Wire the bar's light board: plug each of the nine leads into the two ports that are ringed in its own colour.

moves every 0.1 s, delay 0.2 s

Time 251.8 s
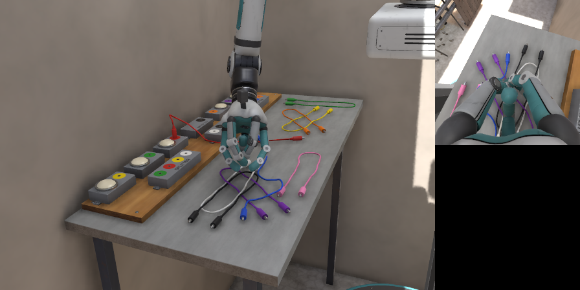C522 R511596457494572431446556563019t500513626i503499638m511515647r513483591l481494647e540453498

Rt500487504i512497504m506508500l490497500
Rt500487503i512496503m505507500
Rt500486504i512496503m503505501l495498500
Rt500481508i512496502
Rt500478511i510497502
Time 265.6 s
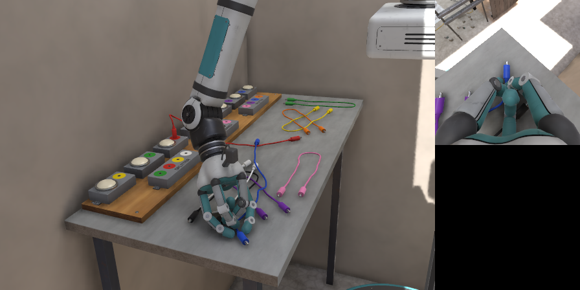C522 R505614420525572435424556533021t500520615i495504630m510511646r515485588l485493646e534477472

Rm499507503l497507502
R502502500m498509503l496509502
Rm498511503l495510501
Rm498512502l493510500
hold
R501504500
hold
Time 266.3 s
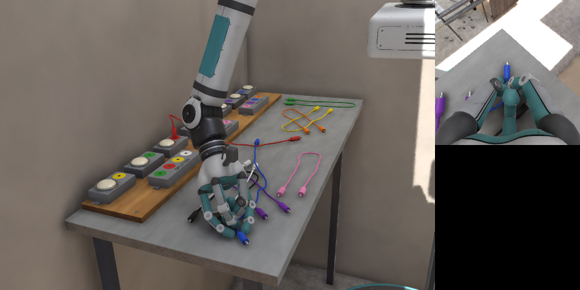C522 R505613420525572435424557533022t500520614i496505630m509512647r515485589l486495647e534477472

Rt500505495i491500492m495493499l508503499
Ri490500491m491487492l515505491
Rm492489492l513504492
Rm495496496l505504495
Rt500505492m494498497l505506496
Rm494497497l506505496
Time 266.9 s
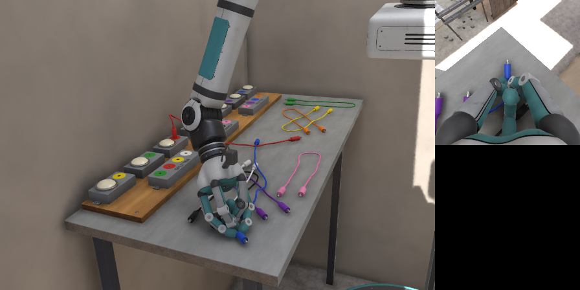C522 R505615420525572435424556533017t500520616i496504631m507506643r515485590l493496643e534478472

Rm494496496
hold
hold
hold
hold
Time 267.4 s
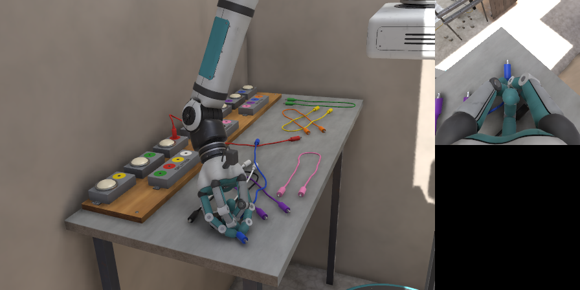C522 R505614420525572435424556533017t500520616i496504631m507506644r515485589l492496643e534478472

hold
hold
Rt500505494i491500491m505507500l492497500
Ri489501487
Rt500505495i489501488m505507500l492498500
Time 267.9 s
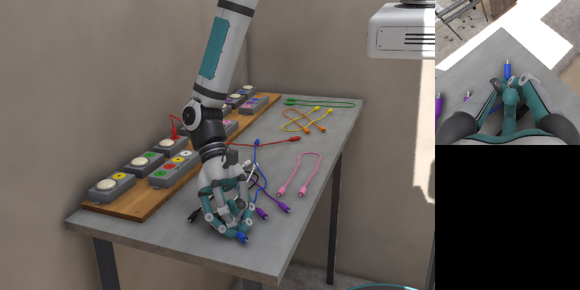C522 R505614420525572435424556533017t500520615i496504631m507506643r515485589l492496643e534478472

Rm505507500l492498500
Rt500505495i489501488m504507500l492499500
Rm504507499l492499499
Rm504508499l492500499
Rm503508499l492500499
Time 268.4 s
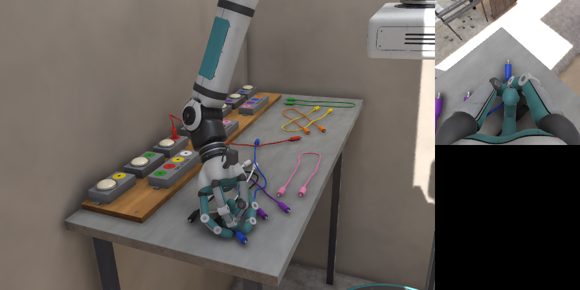C522 R505614420525572435424556533024t500520617i496504631m513514642r515485589l483493642e534478472

Rt500504493m503508498l492500498
hold
hold
hold
R501487501
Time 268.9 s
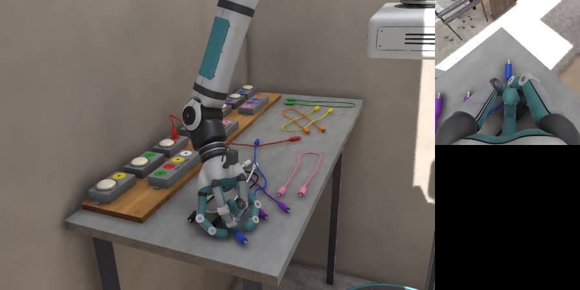C522 R505614420525572435424556533030t500520615i496504631m517522638r515485590l475492638e534478472

R501474501
R501464500t500505495m503502504l495497505
R502461500m501500504l498498504
R502470500t500505495m500499503l499499504
R501486501m499500503l499500503
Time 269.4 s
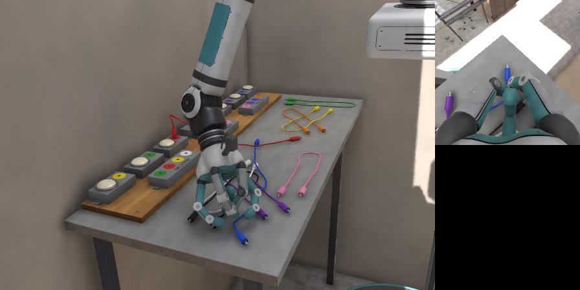C522 R505606420525572435424556533032t500520616i496504631m519525639r515485589l471491640e536470472

Rm500502503l498499503
Rm501502503l498499503
R501499500i489501487m501502502
Rt500506490i489501488m495493501l508503501
Rt500508485i489501488m495493501l508503501
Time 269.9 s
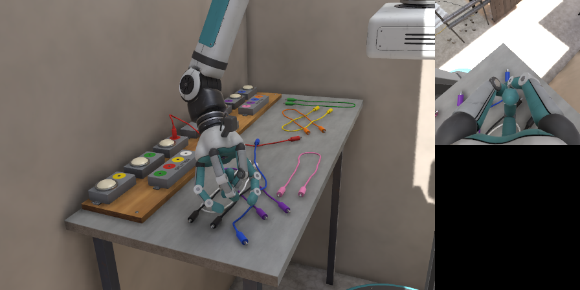C522 R505598420525572435424556533034t500519618i496504631m520527645r515485589l468489646e538464473

Rm495493501l508503501
Rm495493501l508503501
R502499501m495493501l508503501
Rt500507488m495493500l509503499
Rm495494499l508502498
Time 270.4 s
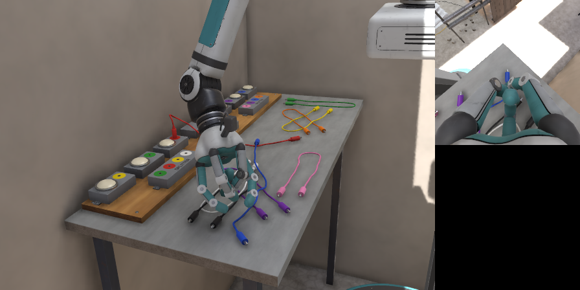C522 R505598420525572435424556533028t500520614i495505630m515520647r515485588l476492648e538464473

hold
hold
hold
hold
R498498509
R494496518
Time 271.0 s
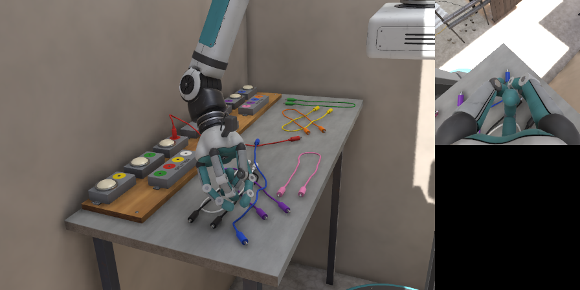C522 R505598420525572435424556533021t500520613i495505630m508512647r515485588l486495647e538464473

R491494526
R491494529
R493496524
R496497516t500507489
R499498507
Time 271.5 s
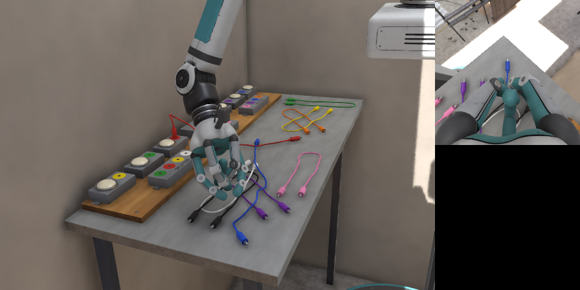C522 R502597430525572435424556533021t500520613i495505630m508512647r515485588l486495647e537463479

hold
hold
hold
hold
hold
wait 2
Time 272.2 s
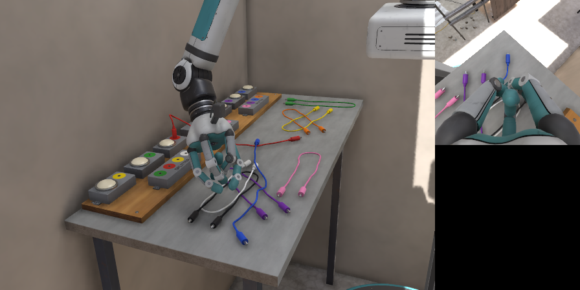C522 R500596434525572435424556533021t500520613i495505630m508512647r515485588l486495647e536463482

Rt500507489
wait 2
R513499505
R525499510
R532498513
R534498514499500501500
R530499512
R522500509500500500500
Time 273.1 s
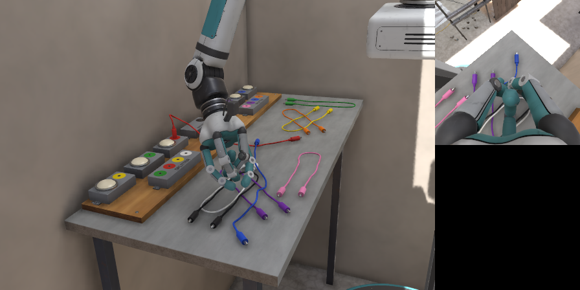C522 R508596437525572435424556533021t500520614i495505629m508512647r515485588l486495647e538459483

R512500505
Rt500507489
hold
Rt500507489
hold
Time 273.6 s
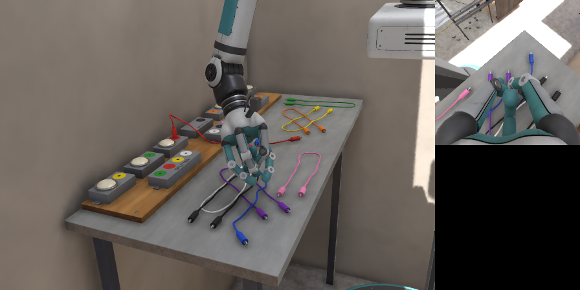C522 R517596441524572435424556533021t500521613i495505630m508512647r515485588l486495647e539456486

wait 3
R499501495500500499500
R496504490501501498500t500507489
R492509484501502498500
R489511480500503498500
R487512477
